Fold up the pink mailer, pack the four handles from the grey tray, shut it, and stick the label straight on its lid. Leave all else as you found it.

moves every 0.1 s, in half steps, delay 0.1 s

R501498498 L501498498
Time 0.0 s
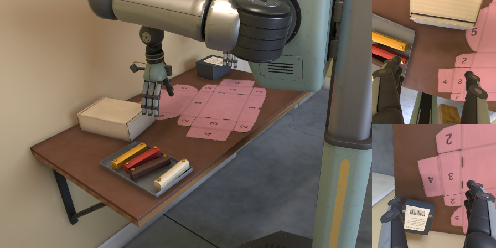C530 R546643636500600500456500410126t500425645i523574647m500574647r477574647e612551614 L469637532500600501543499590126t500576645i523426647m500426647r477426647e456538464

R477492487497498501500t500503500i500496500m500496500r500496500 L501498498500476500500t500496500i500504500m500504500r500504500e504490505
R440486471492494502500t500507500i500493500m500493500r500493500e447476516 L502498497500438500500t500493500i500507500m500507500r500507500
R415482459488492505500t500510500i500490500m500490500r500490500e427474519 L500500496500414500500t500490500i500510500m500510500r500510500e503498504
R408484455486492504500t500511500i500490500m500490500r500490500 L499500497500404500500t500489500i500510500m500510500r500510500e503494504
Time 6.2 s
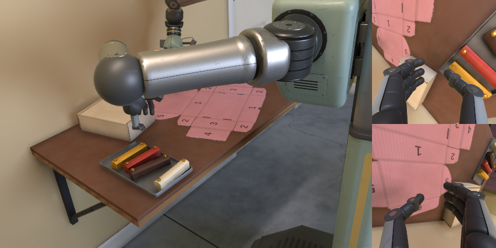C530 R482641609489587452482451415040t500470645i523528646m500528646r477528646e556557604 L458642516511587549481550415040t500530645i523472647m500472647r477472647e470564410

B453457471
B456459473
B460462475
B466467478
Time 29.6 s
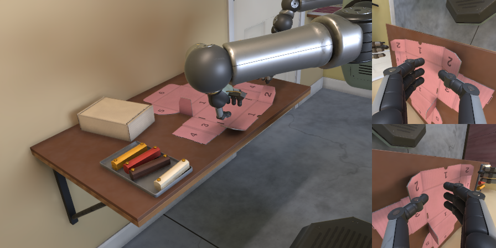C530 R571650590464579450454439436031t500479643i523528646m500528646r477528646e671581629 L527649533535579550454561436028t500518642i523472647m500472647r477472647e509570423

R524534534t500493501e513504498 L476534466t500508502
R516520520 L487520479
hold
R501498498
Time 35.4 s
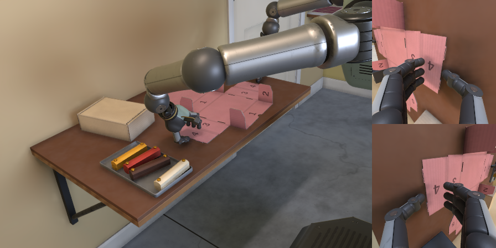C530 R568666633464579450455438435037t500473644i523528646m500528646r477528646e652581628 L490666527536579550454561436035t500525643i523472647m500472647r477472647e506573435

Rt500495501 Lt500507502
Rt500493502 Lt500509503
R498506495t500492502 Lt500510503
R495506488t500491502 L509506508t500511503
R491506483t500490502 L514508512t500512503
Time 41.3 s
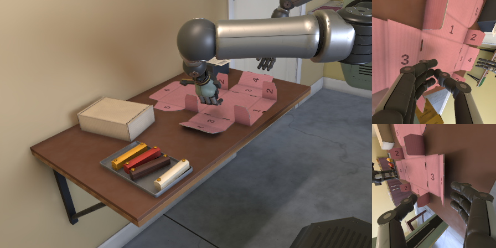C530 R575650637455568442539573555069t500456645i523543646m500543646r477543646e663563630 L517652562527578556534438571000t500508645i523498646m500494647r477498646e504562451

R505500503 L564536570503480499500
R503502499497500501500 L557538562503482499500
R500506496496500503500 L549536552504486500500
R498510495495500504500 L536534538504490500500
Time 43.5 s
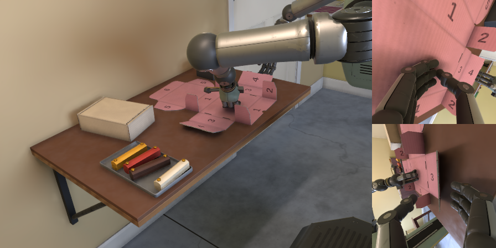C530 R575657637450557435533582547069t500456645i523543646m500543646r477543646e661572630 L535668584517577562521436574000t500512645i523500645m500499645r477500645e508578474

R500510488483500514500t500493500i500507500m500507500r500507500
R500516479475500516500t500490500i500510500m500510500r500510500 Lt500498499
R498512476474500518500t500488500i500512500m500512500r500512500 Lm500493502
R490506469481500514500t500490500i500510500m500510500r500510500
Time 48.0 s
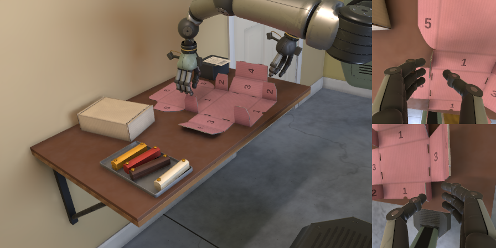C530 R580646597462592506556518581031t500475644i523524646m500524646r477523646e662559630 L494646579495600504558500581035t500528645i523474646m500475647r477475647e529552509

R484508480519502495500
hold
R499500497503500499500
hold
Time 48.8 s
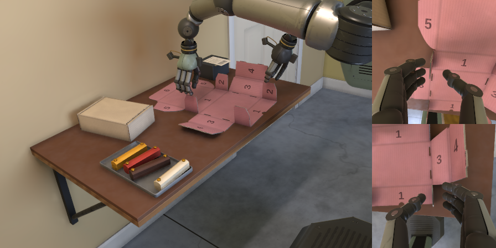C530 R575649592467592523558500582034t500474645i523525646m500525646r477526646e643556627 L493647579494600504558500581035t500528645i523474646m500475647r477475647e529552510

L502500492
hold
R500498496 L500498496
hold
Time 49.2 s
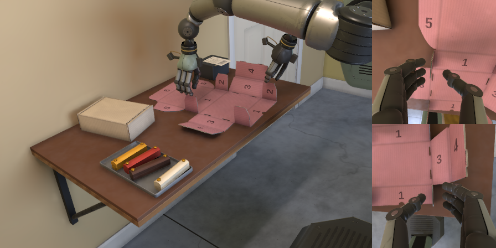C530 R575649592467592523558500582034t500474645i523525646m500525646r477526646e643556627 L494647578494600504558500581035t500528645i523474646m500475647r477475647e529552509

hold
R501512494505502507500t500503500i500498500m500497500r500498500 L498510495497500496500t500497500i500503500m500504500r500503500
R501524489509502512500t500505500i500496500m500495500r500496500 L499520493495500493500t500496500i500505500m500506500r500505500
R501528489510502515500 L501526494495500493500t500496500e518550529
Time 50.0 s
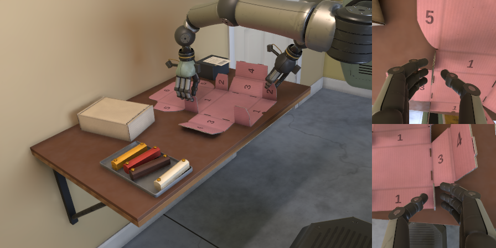C530 R575656591457584532558500581024t500478645i523521646m500520646r477521646e638564626 L493654577500600500558500581025t500523645i523480646m500481647r477480647e532561514

R504514497503500506500t500501500i500499500 L501522494t500495499i500503499m500503499r500503499
R501506498503500504500t500507498i500496499m500496499r500496499 L500510496t500502502i500500501m500498501r500499501
Rt500499500i500499500m500501500r500497500 L502502497t500502501
Rm500501501r500498500
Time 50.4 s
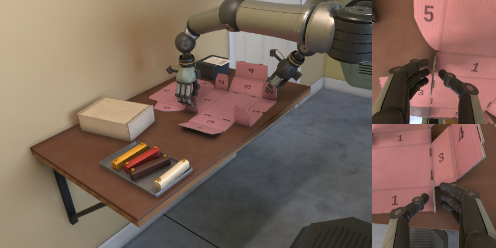C530 R575660590452581534558500581020t500481644i523520646m500518646r477521647e638568626 L493660577500600500558500581018t500518644i523482646m500483646r477482646e533565515

Rt500496501m500502500
Rm500501500 Lm500499500
hold
hold
L503496495
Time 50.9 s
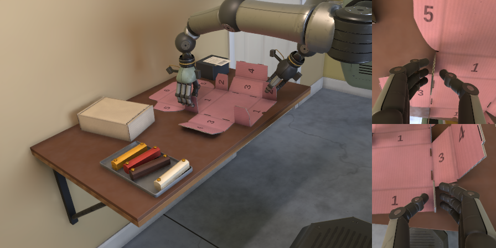C530 R575660590452581534558500581022t500480645i523519646m500519646r477519647e638568626 L493660577500600500558500581022t500521645i523481647m500481647r477481647e533565515

hold
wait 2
R502500497t500503500i500498500m500497500r500496500 L502500497t500497500i500504500m500504500r500505500
Rt500504500i500496500m500495500r500495500 L502502497t500495500i500506500m500506500r500506500
R501500498t500504500r500495500 Lr500506500
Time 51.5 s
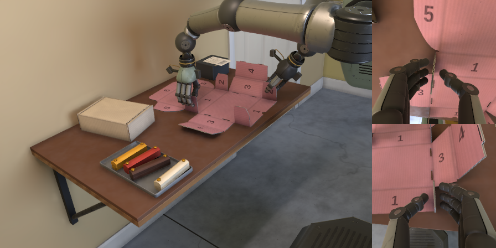C530 R575660590452581534558500581022t500480645i523519646m500519646r477519647e638568626 L493660577500600500558500581021t500520645i523482647m500481647r477481647e533565515

R499500497t500504500i500496500m500495500r500495500 Lt500495500i500506499m500506499r500506499
Rt500504500i500496500m500495500r500495500 Lt500495500i500506499m500506499r500506499
Rt500504500i500496500m500495500r500495500 L501500494i500506500m500505500r500506500
Rt500504500i500496500m500495500r500495500 Lt500495500m500504500r500505500
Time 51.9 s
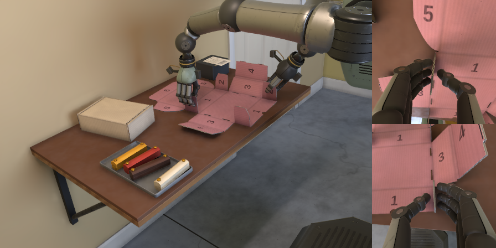C530 R575660590452581534558500581011t500484645i523514646m500513647r477513647e638569626 L493660577500600500558500581009t500515645i523489646m500488646r477488647e533565515

Rt500504500i500496500m500495500r500495500 Lt500495500i500505500m500504500r500505500
R498498495t500504500i500496500m500495500r500494500 L501498494i500504500m500505500r500505500
R496498491499502497500t500504501i500496501m500495500 L499498490t500499500i500501500m500501500r500501500
R492498486t500500501i500496501r500499500 L496498486t500490495i500505497m500504498r500506497
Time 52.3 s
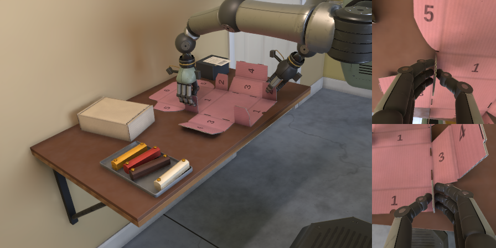C530 R575660590452581534558500581002t500488645i523510646m500508647r477507647e638569626 L493660577500600500558500581001t500511645i523493647m500493647r477493647e533565515

R489498482499502497500t500499500i500495500m500500499e466494488 L494498483501502503500t500480489i500510495m500509495r500511494
R487498479497502496500t500507497i500498498m500496498r500494497e464484487 L491498479503502504500t500474483i500514492m500513493r500515492e479500477
R485496478496502495500t500518491i500494496m500492496r500488495e463476484 L489498478504502505500t500475485i500514493r500513493e473502471
R484496484494500490500t500526485i500490494m500487494r500484492e473470487 L493500476503502506500t500475485r500514493
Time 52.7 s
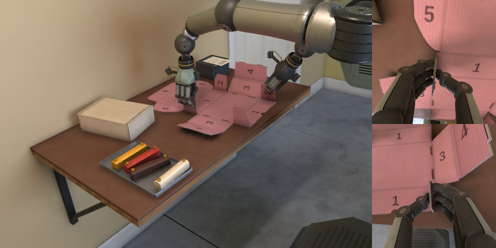C530 R573660587454582534560500580001t500488645i523505647m500506647r477507648e630566623 L491660575498600501559500581000t500509644i523494646m500494646r477494646e529564511

R483494490490500485500t500527484i500488494m500485493r500483492e490472494 L499496481509502509500
R483492497486500481500t500525485 L506494485513500514500
R484492505481500476500i500488494r500483492 L511494488514500517500m500513494
R482492511478500474500 L515494490514500519500
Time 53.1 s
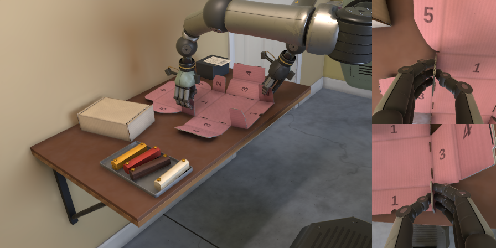C530 R569660585464589528560499580000t500491644i523505645m500506646r477506647e627561622 L490660571491599507560500580000t500509644i523494646m500494646r477495646e520560500

R481494514477502471500i500489495r500482491 L517496491516500520500
R481496514477500471500 L517496491518502521500
R479498513477500471500 L515496490518502521500i500516492r500513494
R479500513477500471500 L515498490516500520500
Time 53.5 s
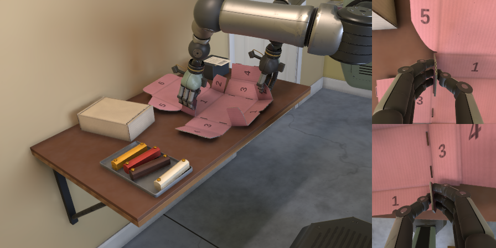C530 R567659587481597515560499580000t500491644i523504644m500506646r477507648e628558622 L492659569478596516559500580000t500509644i523494647m500494646r477495645e515557490

R479504513477500471500e461494480 L517498491516500520500
R479508513479502472500e451486473 L517500491516502520500
R481510514481502476500i500491496r500481490e449494469 L517500491516502520500
R481516514486500481500 L514502492515500518500r500512495
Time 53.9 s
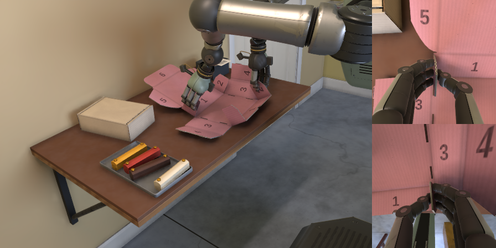C530 R562658590505600498560499580000t500491644i523504644m500506646r477507647e621556618 L494658567461588528560501580000t500509644i523493647m500494646r477495645e512556484

R478520515489500487500 L513502493514500517500
R481524514496502495500i500489495r500483492 L513504493512502516500
R482528513503502504500 L513504493512502516500
R482532511508502511500 L514504492514500517500
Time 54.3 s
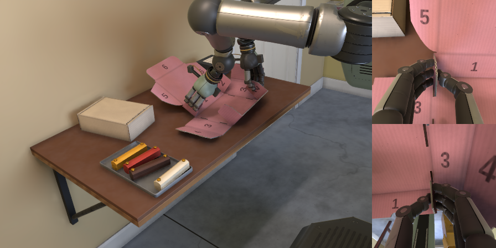C530 R558659593515598490559499581000t500492644i523505645m500506646r477507646e613556613 L496658566451579536560500580000t500509644i523493647m500494646r477495645e511557482

R485534510511502518500 L516506493515500518500
R492534507513502521500 L516508493514502519500
R495532504517502523500 L516508493514502519500
R497530501517500523500e526524519 L514510492514500519500e498538499
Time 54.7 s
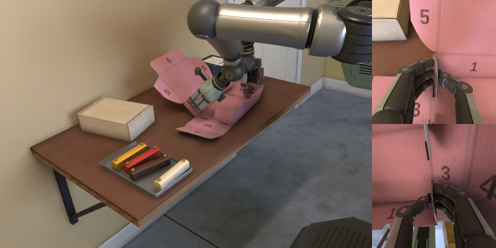C530 R555663596506600496560500580000t500492643i523506646m500506646r477507646e615558614 L498658565441568544560500580000t500509644i523493647m500494646r477495645e511559482

R501526498517500523500 L514510492514500517500e493544492
R502522497517502523500 L514512492512502516500e497532498
R505520496515502522500 L511514492510502515500
R505516496510500515500 L513516493507500508500
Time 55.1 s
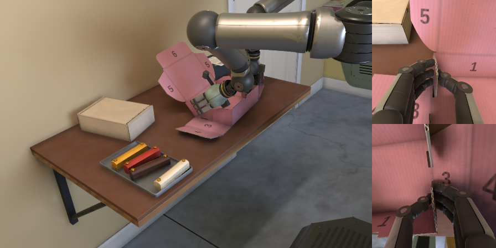C530 R553665597490599509560499580000t500492643i523506646m500506646r477507646e620560618 L500658563433555550559500580000t500509644i523494647m500494646r477495645e510566481

L512518495
R502514497 L511520492497502496500
L512522491493502492500
L515524490489502487500
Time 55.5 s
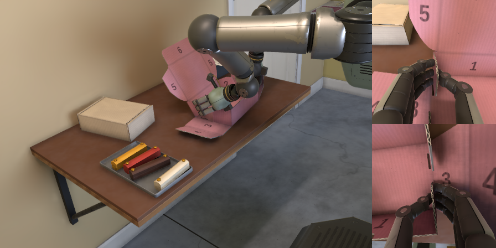C530 R554666597484598513559499580000t500492643i523506646m500506646r477507646e622560619 L502659562430550551559499581000t500509644i523494646m500494646r477495646e510568481

L516526488484502484500i500514494r500514493
L515526490484502484500
L512524491485502485500
L508522493489502487500
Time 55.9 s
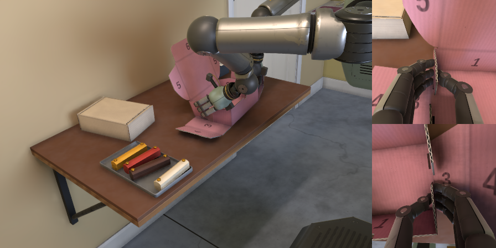C530 R554666597484598513559499580000t500492643i523506646m500506646r477507646e622560619 L504660561434558549559499581000t500509644i523494645m500494646r477495646e509569480

hold
hold
L508522493493498496500
L512526491493494496500
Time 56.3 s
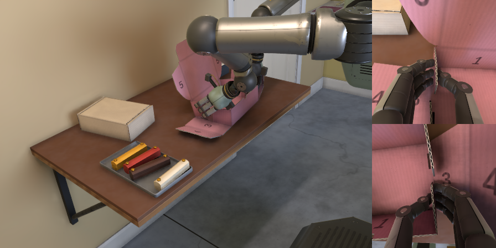C530 R554666597484598513559499580000t500492643i523506646m500506646r477507646e622560619 L504661560437562547559499581000t500509644i523494645m500494646r477495646e509568479

L513528489492492493500
L511526488492492493500
hold
hold
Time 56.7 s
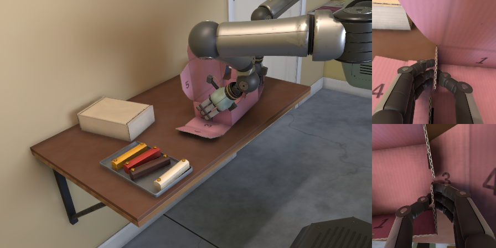C530 R554666597484598513559499580000t500492643i523506646m500506646r477507646e622560619 L506663559436564542554499584000t500509644i523495645m500494646r477494647e510573481

hold
L504514493497502498500
L504516493498504499500i500513495r500516492
L506516494503504504500
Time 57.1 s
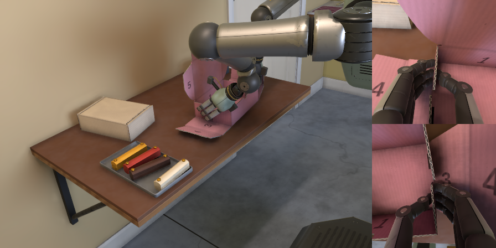C530 R554666597484598513559499580000t500492643i523506646m500506646r477507646e622560619 L506664558435564542554499584000t500509644i523495645m500494646r477494647e510573481

L505514496506504510500
L505514496506502515500
L505516496507500516500
L506518494507500513500i500514493r500514493
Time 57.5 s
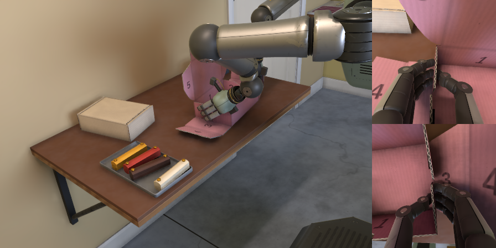C530 R554666597484598513559499580000t500492643i523506646m500506646r477507646e622560619 L506663559432557546556500583000t500509644i523494647m500494646r477494646e510574481

hold
L506520494506500510500
hold
hold
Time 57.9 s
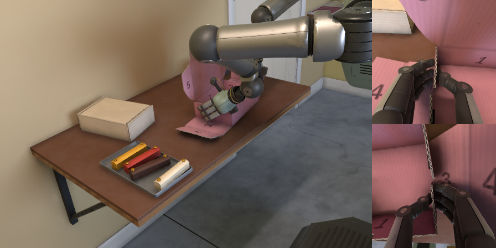C530 R554666597484598513559499581000t500492643i523506646m500506646r477507646e622560619 L506663558432557546556500583000t500509644i523494647m500494646r477494646e510575481

R504508497t500515492i500492496m500490496r500489496 L506520497
R504504497t500503499i500499500m500498500r500498500
R504496497t500499500i500501500m500501500r500501500 L507520499
R504482497
R505464496t500500499i500501499m500501499r500500499 L507518499
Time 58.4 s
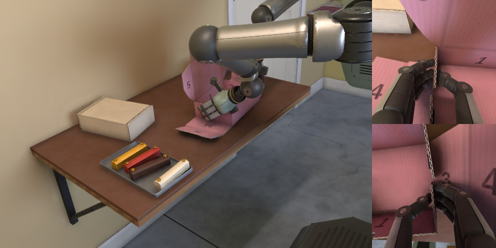C530 R554665597484598513559499580000t500490644i523507646m500508647r477509647e622560619 L506663559432557546556499583000t500509644i523494647m500494646r477494646e510575481

R506446494t500500499r500500499
R509436496498500503500t500497499i500504499m500504499r500503499
R512432500495500504500t500490500i500509500m500510499r500509499
R515432506489498508500t500487501i500512501m500513500r500513500
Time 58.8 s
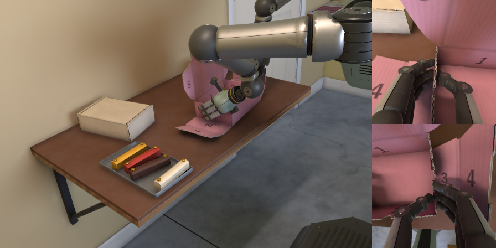C530 R555653596482598512560501580004t500489643i523509645m500510646r477511646e625554620 L507663559432557547556499583000t500509644i523494647m500494646r477494646e510574481

R517436510483496514500t500485501i500514501m500513500r500513500
R520442518478496520500t500486501i500513501m500512501r500512501 L505520498
R523448524474496522500t500486500i500513500m500512500r500511500
R524458532470494520500t500487500i500513500m500512500r500511500
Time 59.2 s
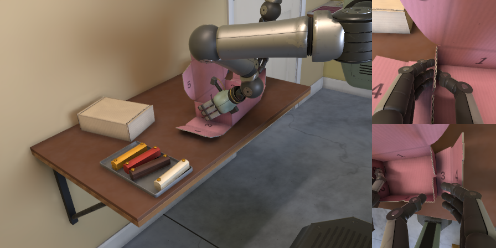C530 R559640598471596498556519580034t500473645i523524646m500525646r477525647e642551626 L507663559432557547556499583000t500509644i523494647m500494646r477494646e510574481

R523466536467494518500t500487500i500513500m500512500r500512500
R526476544466494515500t500487500i500512500m500512500r500512500
R528486548464494514500t500487500i500512500m500512500r500512500
R529492551464494514500t500487500i500512500m500512500r500512500
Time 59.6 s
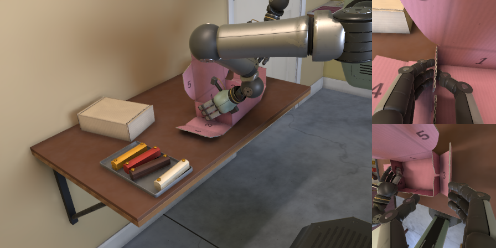C530 R563633605460589477550542576058t500461645i523537647m500537646r477537647e665555629 L507663559432557547557499583000t500509644i523494647m500494646r477494646e510574482

R527494550465494513500t500487500i500512500m500512500r500512500
R524502543466494511500t500487500i500512500m500512500r500512500
R519510536468494512500t500489500i500510500m500510500r500511500
R512518527470496513500t500493500i500507500m500507500r500507500
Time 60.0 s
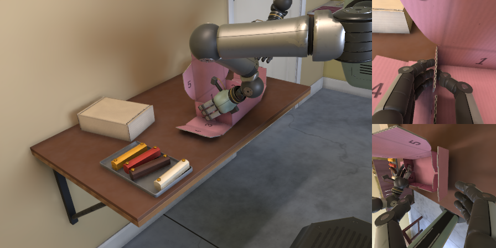C530 R570632616453574451541567562090t500445645i523553647m500553647r477553647e675561629 L507663559433557547557499582000t500509644i523494647m500494646r477494646e510574482

R505526519471496511500t500497500
R501534510473496512500
R497540505474496513500
R496540503477496512500
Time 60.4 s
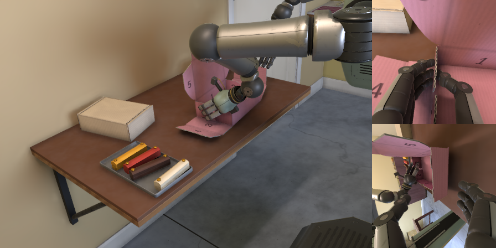C530 R571638620449557435532582547099t500441645i523558647m500558647r477558647e674567630 L507663559433557547557499582000t500509644i523494647m500494646r477494646e510574482

R492538498479496513500
R485530485480498512500
R478522469483498509500
R470512456489500508500
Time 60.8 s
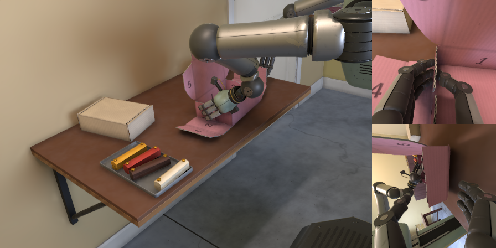C530 R568646619446541426523591534099t500441645i523558647m500558647r477558647e669576629 L507663559433557547557499582000t500509644i523494647m500494646r477494646e510574482

R464504446492500507500
R466498446
R471496454497500501500
R473496462
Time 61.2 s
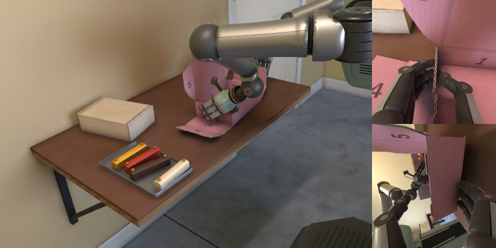C530 R561647608445535424519594529099t500441645i523558647m500558647r477558647e667582629 L507663559433557547557499582000t500509644i523494647m500494646r477494646e510574482

R478498465
R481500469
R483500472
R484502475
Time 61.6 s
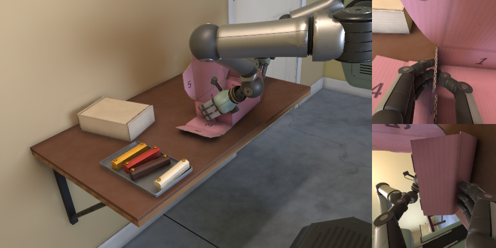C530 R557647601445534424519594529099t500441645i523558647m500558647r477558647e665584628 L507663559433557547557499582000t500509644i523494647m500494646r477494646e510574482

R487502479
R492502486
R497500494
hold
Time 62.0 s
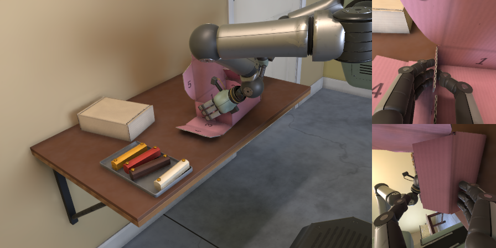C530 R554647598445535424519594529099t500441645i523558647m500558647r477558647e664585628 L507663559433557547557499582000t500509644i523494647m500494646r477494646e510574482

hold
R505502498495500504500t500504500i500498500m500498500r500499500
R509506500492500509500t500508500i500495500m500495500r500495500
R512506502491500511500t500511500i500492500m500491500r500492500
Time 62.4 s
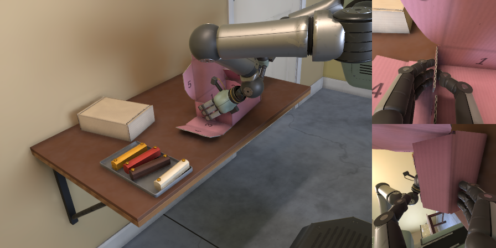C530 R555647598445532423518595527097t500442645i523558647m500557647r477558647e664585628 L507663559433557547557499582000t500509644i523494647m500494646r477494646e510574482

R513506501490500510500t500510500i500489500m500489500r500490500
R512504500490500510500i500488500m500488500r500488500
R511504501492500509500i500488500m500488500r500488500
R509506500496500507500t500504500i500488500m500488500r500488500
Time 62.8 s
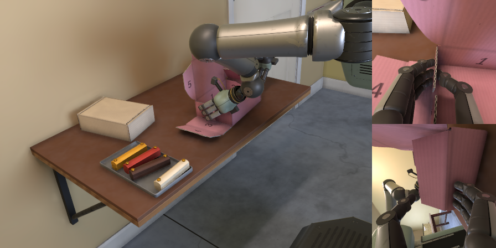C530 R558649599442523421510597520077t500452645i523547646m500547646r477546647e666589627 L507663559433557547557499582000t500509644i523494646m500494646r477494646e510574482

R505506498498500503500t500505500i500488500m500488500r500488500
R502504497t500507500i500488500m500488500r500488500
R499504497503500499500t500508500i500488500m500489500r500489500
R497504496504500497500t500509500i500495500m500495500r500495500
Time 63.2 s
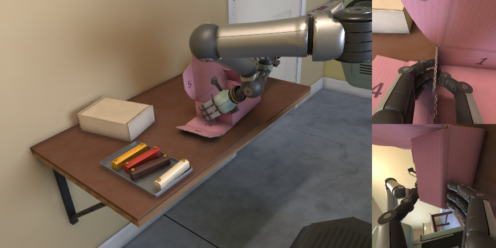C530 R559650599442520421508598519059t500457645i523534647m500534647r477534647e667591627 L507663559433557547557499582000t500509644i523494646m500494646r477494646e510574482

R497504496507500495500t500510500i500495500m500495500r500495500
R498504495511500492500t500501500i500499500m500499500r500499500
R497504494515502490500t500507499i500494499m500494499r500494499
R495504493519502486500t500517496i500489498m500490498r500490498
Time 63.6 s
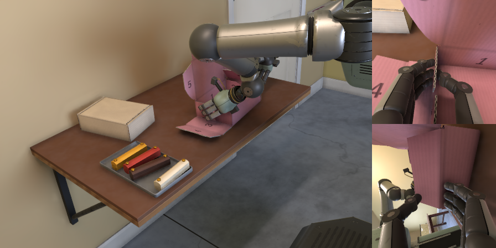C530 R559651599443528423512596526047t500464645i523529647m500529647r477529647e667589627 L507663559433557547557499582000t500509644i523494646m500494646r477494646e510574482

R493504492523502483500t500527491i500484496m500485496r500485496
R492502489527502481500t500524492i500488497m500488497e482460511
R492504489528502479500t500494503i500507502m500507502r500507502
R492504489531500478500i500513503m500512503r500513503
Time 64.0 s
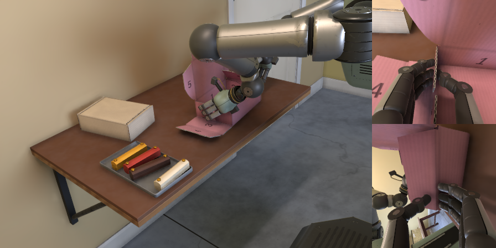C530 R558653598446549431525587542011t500487639i523516644m500516643r477516644e666582629 L507663559433557547557499582000t500509644i523494647m500494646r477494646e510574482

R493506487531500478500t500484506i500515503m500514503r500515503
R494506490531502478500t500488503i500505501m500506501r500506501
R494508490531502478500t500491501m500501500r500501500
R493510492528502479500t500493501i500498500r500498500
